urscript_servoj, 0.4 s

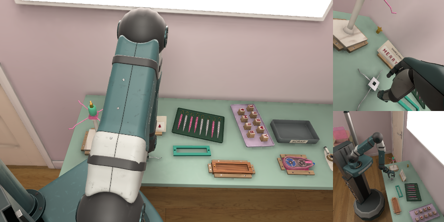R joints -38 50 137 -44 -9, 363 251 68, 6 -7 -100, 71 71 0, 28, tips 15 17 125, 15 77 126, 6 44 74. Torso joints 740. Base. Camera 0 -162 872, 51 46 -72, 72 -70 6
servoj([-0.6664, 0.8690, 2.3868, -0.7627, -0.1524])
rq_move(180)
set_thumb([0.015, 0.017, 0.125])
set_index([0.015, 0.077, 0.126])
set_middle([0.006, 0.044, 0.074])
set_torso([0.740])
set_base([0.000, 0.000, 0.0000])

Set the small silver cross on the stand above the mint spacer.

servoj([-0.6632, 0.9088, 2.3688, -0.7851, -0.1547])
set_base([0.000, 0.000, -0.0004])
